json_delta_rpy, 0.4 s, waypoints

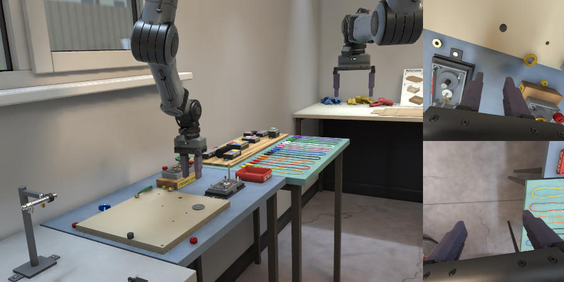R 508 -95 1100, 0 0 -100, 0 100 0, 94. L 246 376 870, -1 0 -100, 3 100 0, 35. Base. Camera -828 -188 1239, 89 40 -21, 40 -91 -6

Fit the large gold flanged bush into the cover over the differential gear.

{"left": {"position": {"x": -37.4, "y": 64.8, "z": -16.4}, "rotation": {"roll": -0.1, "pitch": -0.1, "yaw": 3.7}}, "base": {"forward": 0.0, "left": -0.1, "turn_left": 0.0}}
